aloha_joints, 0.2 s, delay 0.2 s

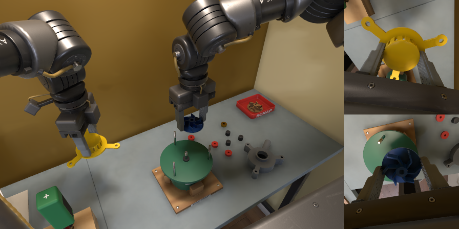R joints 129 -2 -108 93 -68 38 0, 470 11 1021, 0 0 -100, 11 -99 0, 63. L joints 137 30 -130 103 -68 35 40, 517 282 1020, 0 0 -100, 90 -43 0, 55. Torso joints 625. Camera 70 231 1432, 71 -29 -65, -41 -91 -4
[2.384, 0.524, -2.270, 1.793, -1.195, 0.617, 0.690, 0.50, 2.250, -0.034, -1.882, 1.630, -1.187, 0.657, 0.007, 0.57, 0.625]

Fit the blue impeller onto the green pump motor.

[2.384, 0.524, -2.268, 1.795, -1.194, 0.616, 0.692, 0.41, 2.163, -0.102, -1.846, 1.714, -1.140, 0.530, 0.208, 0.49, 0.625]
